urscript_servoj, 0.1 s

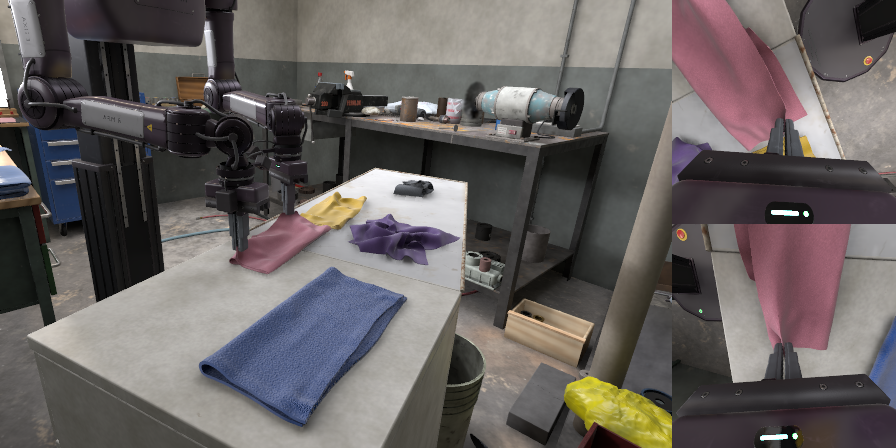R joints -2 3 -11 91 -26 -86 -59, 423 -135 842, 2 0 -100, 99 11 2, 3. L joints -5 4 -20 95 -27 -87 -72, 389 86 848, 3 0 -100, -87 50 -2, 2. Torso joints 885. Base. Camera 917 -719 1160, -42 84 -34, 89 46 4
servoj([-0.0418, 0.0484, -0.1983, 1.5865, -0.4605, -1.5040, -1.0248]) # right
rq_move(249) # right
servoj([-0.0839, 0.0733, -0.3545, 1.6553, -0.4788, -1.5151, -1.2539]) # left
rq_move(250) # left
set_torso([0.885])
set_base([0.000, 0.000, 0.0000])

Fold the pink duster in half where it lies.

servoj([-0.0399, 0.0423, -0.1907, 1.5583, -0.4682, -1.4965, -1.0347]) # right
rq_move(247) # right
servoj([-0.0866, 0.0678, -0.3488, 1.6227, -0.4776, -1.5041, -1.2536]) # left
rq_move(247) # left
set_base([0.000, 0.000, -0.0002])
